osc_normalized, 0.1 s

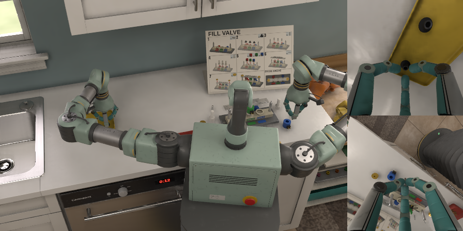R 411 -249 139, 0 0 -100, -45 89 0, 3, tips 0 -9 146, 9 5 146, -8 4 146. L 402 547 27, -1 0 -100, 22 98 0, 20, tips 0 18 133, 15 -10 132, -16 -9 132. Base. Camera -871 69 1312, 72 10 -69, 12 -99 -2

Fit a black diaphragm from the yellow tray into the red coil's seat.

[0.000, 0.000, 0.000, 0.000, 0.000, 0.000, 1.00, 0.000, 0.000, 0.000, 0.000, 0.000, 0.000, 0.000, 0.000, 0.000, -0.001, 0.000, -0.027, 0.000, 0.000, 0.000, 0.72, 0.000, 0.000, 0.000, 0.000, 0.000, 0.000, 0.000, 0.000, 0.000, 0.000, 0.000, 0.000]
